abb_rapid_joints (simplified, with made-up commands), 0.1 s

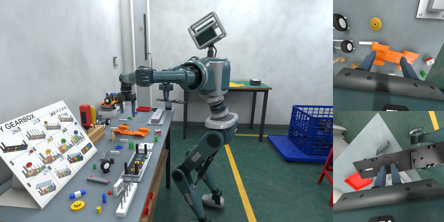R joints 101 34 -109 104 -84 76 -23, 444 -128 908, 0 0 -100, -100 0 0, 15. L joints 105 73 -111 107 -87 83 -42, 416 370 924, -1 -1 -100, -97 -25 1, 68. Torso joints 373. Base. Camera -486 1341 1298, 51 -81 -27, -85 -53 -1
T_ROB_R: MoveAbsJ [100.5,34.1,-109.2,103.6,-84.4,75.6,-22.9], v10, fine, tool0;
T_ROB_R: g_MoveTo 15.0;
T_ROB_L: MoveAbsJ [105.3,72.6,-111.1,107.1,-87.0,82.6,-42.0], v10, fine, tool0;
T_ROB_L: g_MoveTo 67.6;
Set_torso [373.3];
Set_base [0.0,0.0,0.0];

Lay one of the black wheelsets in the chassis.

T_ROB_R: MoveAbsJ [100.5,34.2,-109.2,103.6,-84.3,75.6,-23.1], v60, fine, tool0;
T_ROB_R: g_MoveTo 0.4;
T_ROB_L: MoveAbsJ [105.3,72.6,-111.1,107.2,-87.1,82.6,-41.8], v150, fine, tool0;
Set_base [-0.3,15.8,-3.3];
